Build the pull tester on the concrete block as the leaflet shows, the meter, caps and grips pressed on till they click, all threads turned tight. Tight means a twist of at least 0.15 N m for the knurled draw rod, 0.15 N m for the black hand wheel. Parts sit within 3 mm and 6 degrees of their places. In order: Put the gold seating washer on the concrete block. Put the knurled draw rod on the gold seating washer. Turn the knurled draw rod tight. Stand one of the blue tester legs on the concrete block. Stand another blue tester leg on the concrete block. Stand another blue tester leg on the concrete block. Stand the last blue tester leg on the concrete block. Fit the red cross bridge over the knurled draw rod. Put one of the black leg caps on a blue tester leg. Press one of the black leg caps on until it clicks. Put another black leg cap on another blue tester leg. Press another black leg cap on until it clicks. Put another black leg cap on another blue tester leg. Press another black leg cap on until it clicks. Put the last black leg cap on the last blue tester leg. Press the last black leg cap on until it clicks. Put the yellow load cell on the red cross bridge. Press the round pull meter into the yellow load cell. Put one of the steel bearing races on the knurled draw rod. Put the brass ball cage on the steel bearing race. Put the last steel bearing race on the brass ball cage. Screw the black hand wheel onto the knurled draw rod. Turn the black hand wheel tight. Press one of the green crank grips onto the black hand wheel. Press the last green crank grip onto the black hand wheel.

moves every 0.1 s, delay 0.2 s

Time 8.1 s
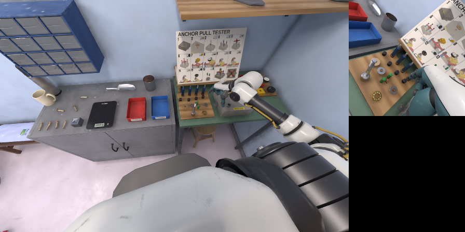C559 R562639363500600500448500586072t515488623i515605624m506544574r490540566l479538561e612592272

R470516515500490500500t500513501i500485501
R460522520501486500500t500510500i500490500
R452526521501483500500t500509500i500491500
R447530518500482500500t500510500i500496500
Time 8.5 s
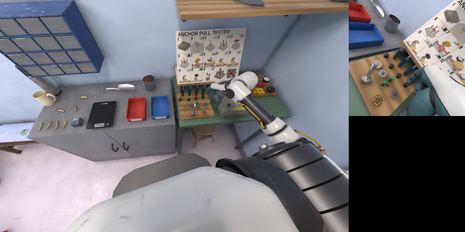C559 R556643367500600500443500582052t515500625i515589626m506544574r490540566l479539559e600606274

R444532513500483500500t500509500i500496500
R442533508500484500500t500508500i501489499m500500499r500500499
R447531504501487500500t500499500i500498500m500499500r500501500
R459527500501491500500t500506499i500493499r500501500
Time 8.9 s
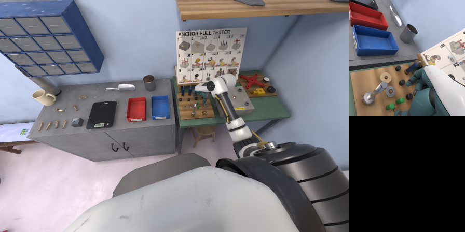C559 R537654373499600500426500567036t515511625i515581626m506544574r490540566l479539559e571622282

R475520498501495500500t500500499i499505500r500500501
R489510498
Rm500501500
hold
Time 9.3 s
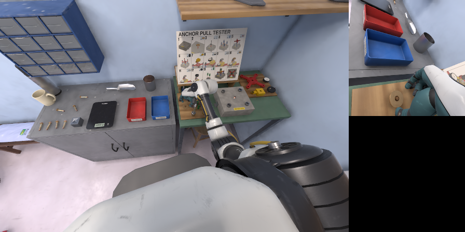C559 R521666374499600500417500556027t515517624i515574625m506543574r490541566l479539559e553626285

hold
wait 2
R500498499
R501498499
hold
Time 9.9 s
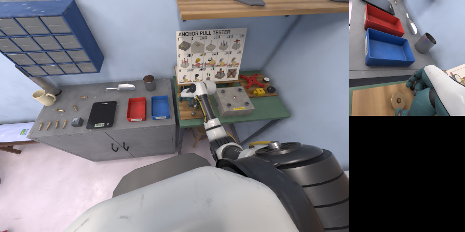C559 R520667374499600500417499556032t515514624i515579625m506544574r490540566l479539559e552626285

hold
hold
R501506500500500499500
R502513500
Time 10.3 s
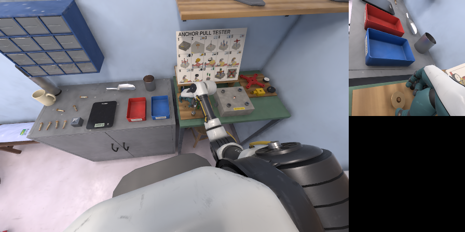C559 R521667374499600500417499556032t515514624i515579625m506544574r490540566l479539559e552626285

R501517500
R500513500
R499508499
hold
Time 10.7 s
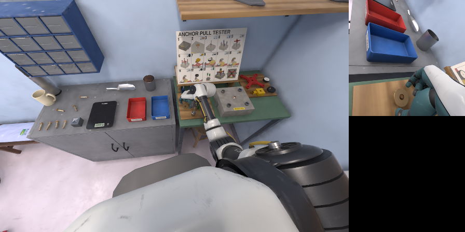C559 R521672375500600500417500556032t515514624i515579625m506544574r490540566l479539559e552626285

hold
hold
Rt500506500i500495500
R499498498
Ri500495500
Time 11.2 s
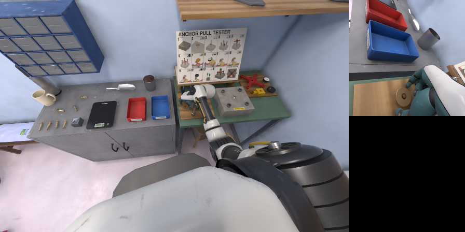C559 R521673375500600500417500556032t515515624i515579625m506544574r490540566l479539559e552626284

Rt500504500i500495500
Ri500495500
Rt500503500i500495500
Rt500501500i500498500r500500499
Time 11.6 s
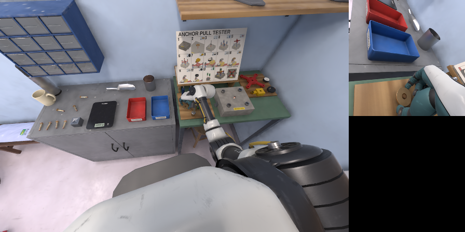C559 R521673374500600500417500556023t515521624i515573625m506544574r490540566l479539559e552626284

R499497500t500505499i501495499m500500497r500500497l500500498
R499492499
R501486500t500506499i501494499m500500497r500500497l501500497
R509480502499501500500m500500497r500500497
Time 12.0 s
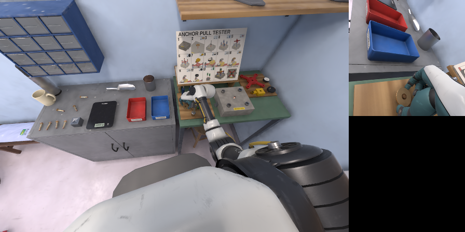C559 R521673374500600500417500556022t515521624i515571625m506544573r490540565l479539558e552626284

R520477505499503500500m500500497r500500497l501501498
R536473507499505500500m500500497l500501498
R549471507499508501500
R557471506499509501500m500500498r500501498l500501498
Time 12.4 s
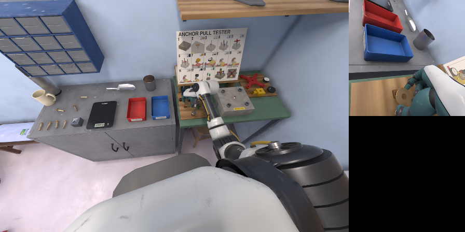C559 R526666376500600499419500558021t515521624i515571625m506544569r490540561l479540556e555625286

R560475505499510501500
R562480504499510501500
R563485503499510501500
R564488503500509500500
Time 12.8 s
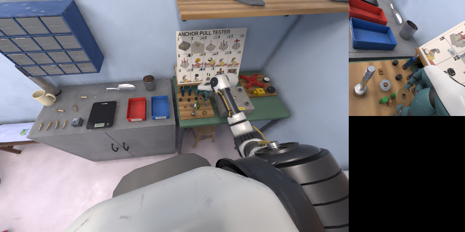C559 R548656378499600498426500568021t515521624i515571625m506544567r490541559l479541553e575619287

R564491503500508500500
R565495503501508499500
R565497504501507499500
R563499504501506498500
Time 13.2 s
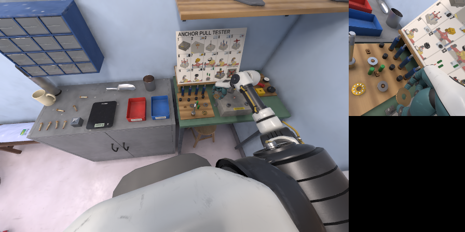C559 R573652380497600498435500576021t515521624i515571625m506544567r490541559l479541553e594606285

R558500505501504498500
R543503504
R525505503501501499500
R509505500t501506499r499501500
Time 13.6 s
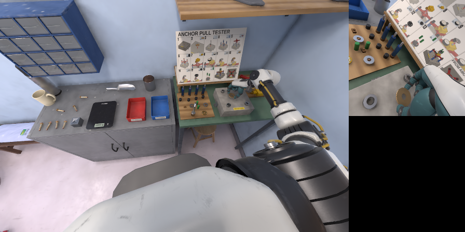C559 R597653382499600499441500580021t515521624i515571625m506544567r490541559l479541553e603596285

hold
R499499499
R499498499
hold
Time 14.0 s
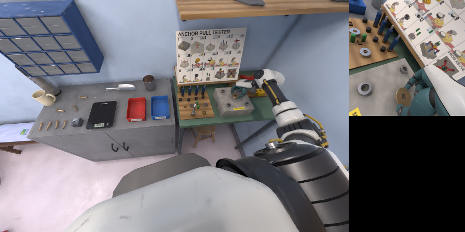C559 R602655383500600500441500581021t516522624i515571625m506544567r490542559l479541553e603595287

R499499499501500499500
R499501499501500498500
R499503499501500497500
R499505499
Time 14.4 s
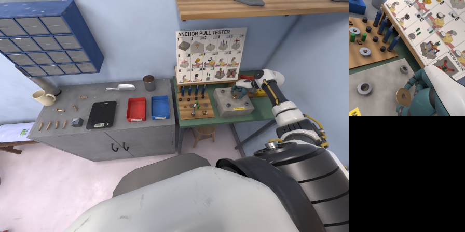C559 R602655383500600500441500581021t516522624i515571625m506544567r490542559l479541553e603596287

R499505499
R499505499
R499503499
hold
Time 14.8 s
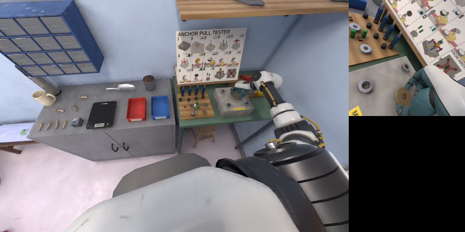C559 R602657383503600501441501581021t516522624i515571625m506544567r490542559l479541553e602597287

hold
Rt501504499i500496499
Rt500501500i500498500
Rt500499500i500501500
Rt499497500i500503500
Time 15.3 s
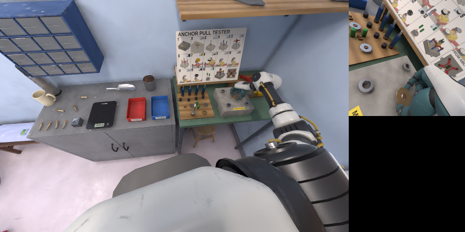C559 R602658383503600501441501581021t516522624i515571625m506544567r490542559l479541553e601598287

Rt500495500i500506500
Rt499494500i500508500m500500503r500500502l500499502
Rt500496500i500508500m500500505r500501503l500500503
Ri500506500m500500506r500501503
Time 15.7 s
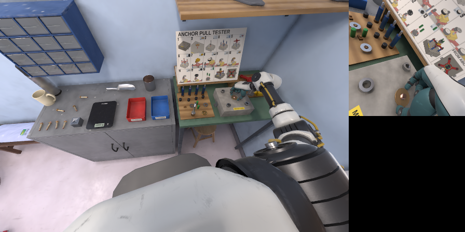C559 R602658383503600501441501581025t516518624i515573625m506544567r490542559l479541553e601598287

R498497499i500504500r500500502l500500503
R493491498500501500500m500500503r500500502
R485482496501502500500i500499500
R467475492501505499500i500497500r500500502
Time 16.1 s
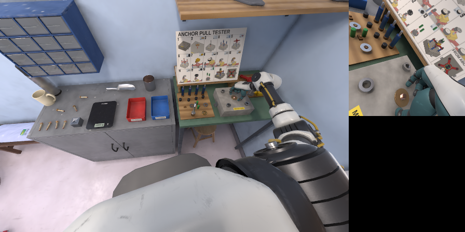C559 R602658383502600501441501581033t515515624i515581625m506544573r490542562l478541556e601598287

R450472488501508499500r500499501l500499501
R436472485500510499500r500499501
R433473485500512500500r500499501
R431476485500513501500l501500501
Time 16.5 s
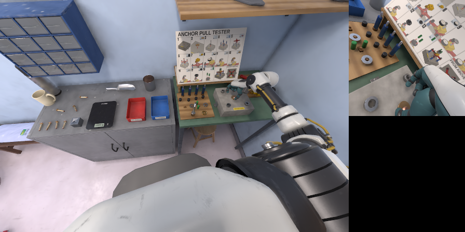C559 R591651381504600502446501584032t515514624i515580625m506544574r490542565l478540558e606596280

R432479484500513501500r500499501l501500501
R433482481500513501500
R435484477499513502500
R439487472499512502500
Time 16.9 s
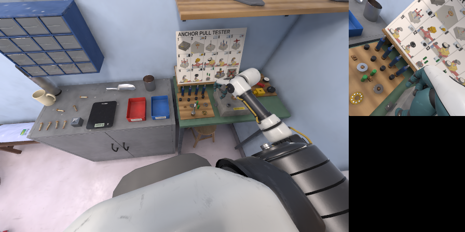C559 R565642375504600501460500592032t515514624i515579625m506544574r490541566l479539559e598608277

R444490470499510502500
R457497474500508501500
R471502481500505501500
R486504489499502500500
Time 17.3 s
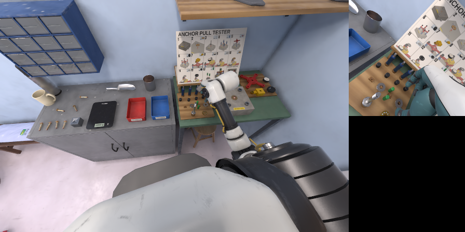C559 R542637364501600501476500597032t516514624i515579625m506544574r490540566l479539560e568626274

R495502495
hold
hold
hold
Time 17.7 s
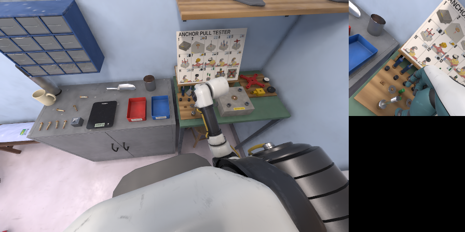C559 R535638359500600500481500598032t516514624i515579625m506544574r490540566l479539560e555631270

hold
hold
R498499500
R498500500
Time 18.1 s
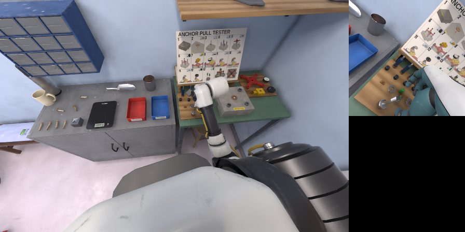C559 R534638359500600500480500598032t516514624i515579625m506544574r490540566l479539560e554631270

hold
hold
hold
R498507498t500509500i500491500
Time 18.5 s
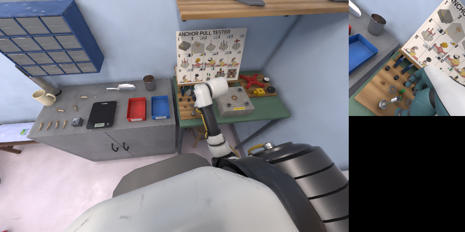C559 R534638359500600500480500598032t516514624i515579625m506544574r490540566l479539560e553631270

R497515498501501500500t500503500i500497500
R498519498t500506500i500495500m500500497r500500497l500500498
R499515499i500495500m500499500r500500501l500499500
R499508499i500495500m500500501r500500501
Rt500503500i500496500l500500501
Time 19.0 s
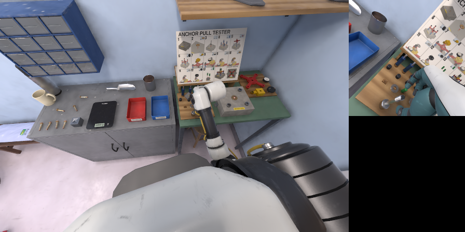C559 R534643359500600500481500598025t516519624i515574625m506544574r490540565l479539559e552632267

Rt499503500
Rt499500500i499500500
Rt500503499i500495499m500500499r500500499l501500499
Rt500504500i500495500m499500500r500500499l501500500
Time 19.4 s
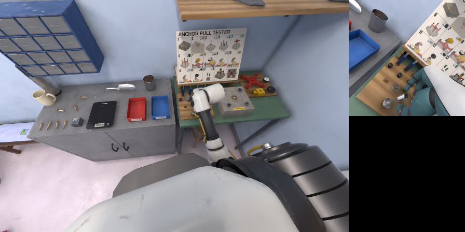C559 R534645359500600501481500598018t515523624i515569625m506544574r490540566l478539560e552632265

Rr500500499
Ri500497501m500500501r500500501
Rt500503500i500495500
Rt500504500i500494500
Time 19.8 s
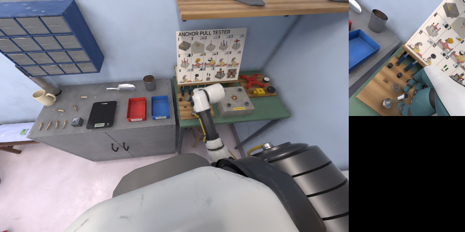C559 R534645359500600501481499598013t515527624i515565626m506544574r490540566l479539559e552632265

Ri501493499
Rt500504500i501494500
Rt500504500i501495500
Ri500495500
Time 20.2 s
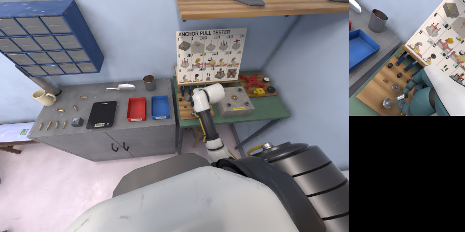C559 R534645359500600501481499598006t515530624i516558625m506544575r490540566l479539560e552632265

Rt499500500i500498499
Rt500508498i501491497m500500498r500500498l500500499
Rt501516495i503484493m500500497r500500497l500500497
Rt503522492i504479491m500500497
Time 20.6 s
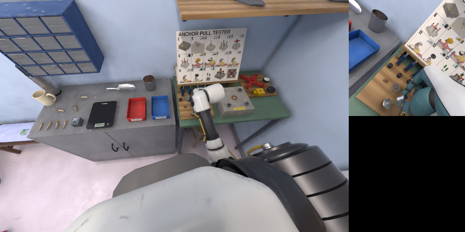C559 R534645359500600501481499598003t515531624i516555626m506544575r490540566l479539560e552632265

Ri504480491m500500497r500500497l501500497
Ri504479491m500500497r500500497l501501498
Rm500500497l501501498
Rm500500497r500500497l500500498
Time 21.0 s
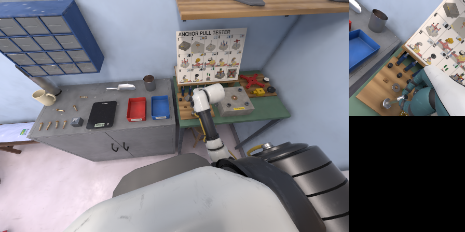C559 R534645359500600501481499598000t515534624i516554625m506544571r490540563l479539556e552632265

hold
Rm500500497r500501497l500500498
hold
Rm500500497r500501498l500501498
hold
Rm500501498r500501498
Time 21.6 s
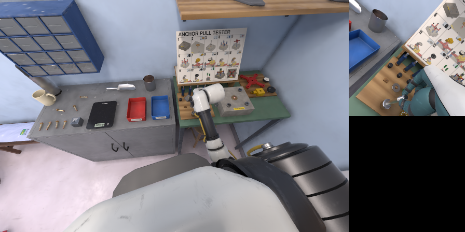C559 R534645359500600501481499598000t515534624i516554626m506544566r490541558l479540553e553632265

hold
R501495500m500501498r499501499l500501499
R504489502500502500500
R513480507500506500500
R525473514500510500500
R538468519500513500500
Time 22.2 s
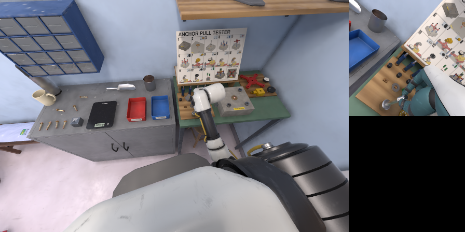C559 R534644359500600500482500598001t515534624i516554626m506545563r490542556l478541551e554632266

R547468522500515499500
R552470522500515499500
R554474521500514499500
R556478520500513499500
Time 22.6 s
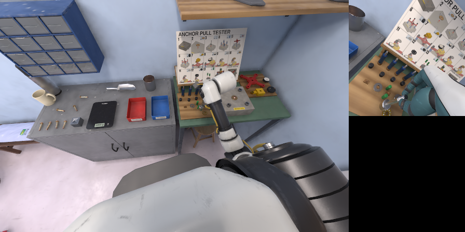C559 R548634366500600500498500600001t515534624i516554626m506545562r490542556l478542551e569626276

R558482519500513500500
R559485518500513500500
R560488517501513500500
R559492515501513500500
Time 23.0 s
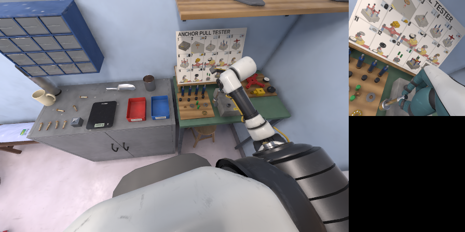C559 R569626374501600500516500599001t515534624i516554626m506545562r490542556l478542551e593610281

R558494514501513500500
R548497511500512500500
R532503507500508500500
R516505503500504500500
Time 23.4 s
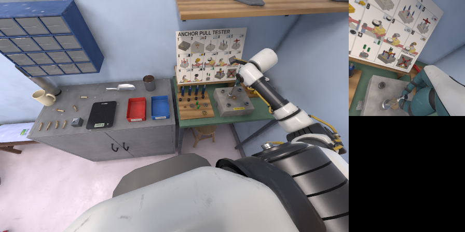C559 R593623381500600500533500594001t515534624i516554626m506545562r490542556l478542551e609591281

hold
hold
hold
R497500499502500497500
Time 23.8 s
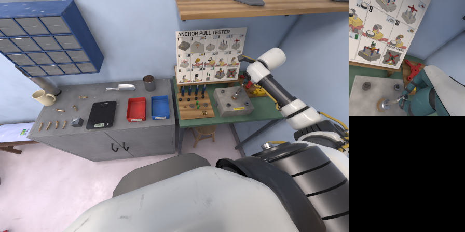C559 R602625383500600500540500592001t515534624i516554626m506545562r490542556l478542551e610588281

R496502500503500494500
R497504500
R498503500
R499502499
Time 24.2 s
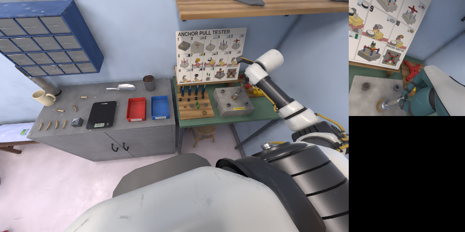C559 R602626383503600502540497591001t515534624i516554626m506545562r490542556l478542551e609591281

R499502499
hold
hold
hold
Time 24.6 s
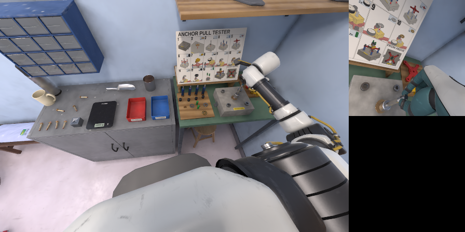C559 R602627383505600503540495591001t515534624i516554626m506545562r490542556l478542551e608593281

R499503500500509500500
R499504500500520500500
R499504500500537500500
R499504500500549500500
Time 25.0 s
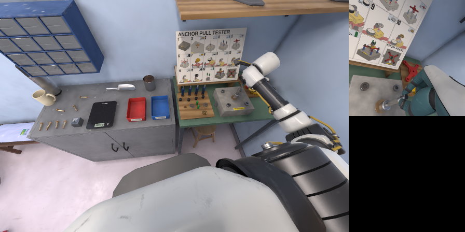C559 R602627383505600503543495590001t515534624i516554626m506545562r490542556l478542551e607595282

R497504500499552500500
R496504500499545500500t508520493r500501499
R497504499499528500500
R499503498499512500500
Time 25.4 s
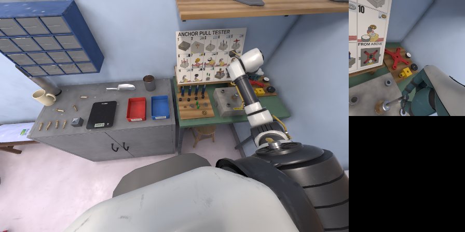C559 R603627384506600501584495554000t511534623i516553625m506545562r490542556l478542551e585609294

Rt511520493i504481491
R499503498499501500500
hold
hold
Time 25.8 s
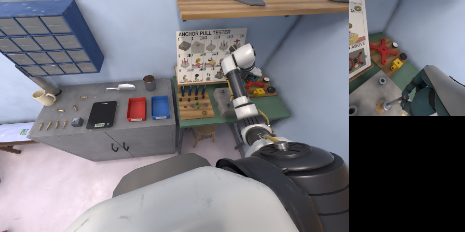C559 R603627383506600499595495531000t510534623i516553625m506545562r490543556l478542551e577609300

Rt512521493
R499504499t506511497i501491496
Rt499500500i500499500
R499503499t500498500i500502500
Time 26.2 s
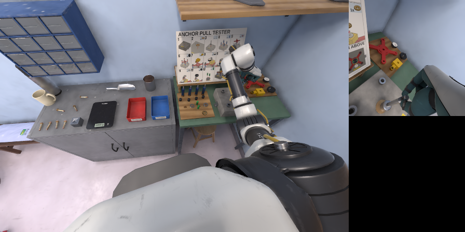C559 R602627383506600499595495531000t511534624i516553625m506545562r490543556l478542551e576609301

Rt500496500i499504500
R500506497503499501500t502490500i499513499m500500502r500499502l500499501
R503514494508498503500t504484500i499522499m500497504r500498506l501497503
R505523491516496506500t504490500i499516500m500499505r500499504l501498505
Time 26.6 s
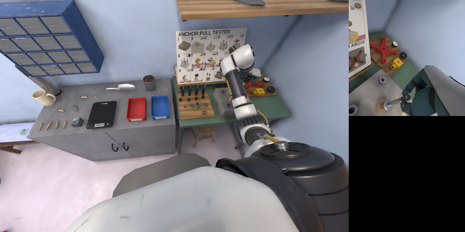C559 R602628383506600498595495531004t510531624i516555625m506545562r490543556l478542551e575609300

R505529490522494510500t503497500i500507500m500499507r500499503
R504532490527493513500i500500501m500500506r500499505l500500502
R502535492529492515500m500500506l500501503
R494536496527493514500r500500504
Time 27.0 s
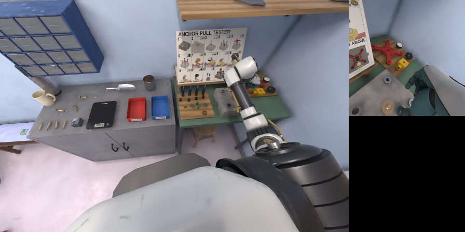C559 R604637382499599516594496535025t514519624i515574625m506543568r490541560l479539555e588611286

R479535502520494511500l500500503
R472528505512496507500r500500501
R483515499506498503500
R501504488l501500501
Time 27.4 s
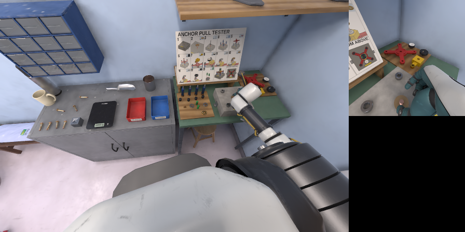C559 R600650382479586546591499542023t515520624i515573626m507543574r490540565l478540558e599609268

R510499479
R517499484
R530499502
R535498519
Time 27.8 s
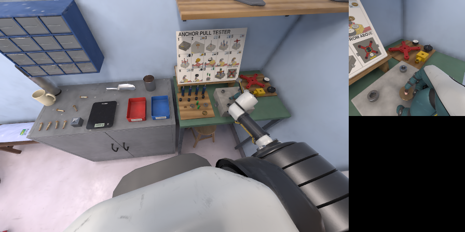C559 R599654378476583550590499544023t515520624i515573626m507543574r490540566l479539560e601610263

R519498524
R499499522
R489499521
R482498515
